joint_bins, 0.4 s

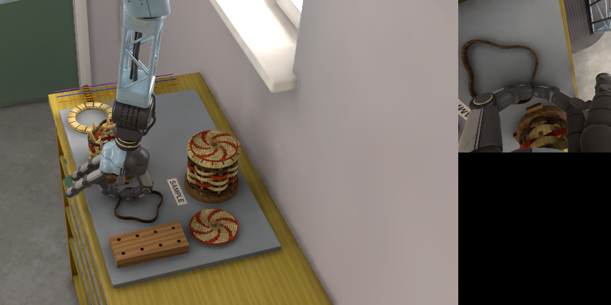R joints 11 75 13 108 -63 11 -93, 547 32 20, -12 7 -99, -85 50 14, 0, tips 0 -15 157, 30 118 163, 0 6 159, -30 117 163. Torso joints 857. Base. Camera 119 -1235 1315, 38 66 -65, 89 -45 7

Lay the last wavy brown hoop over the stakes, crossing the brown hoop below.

131 119 132 136 129 131 127 0 128 129 127 128 121 133 128 128 128 128 120 133 128 128 128 128
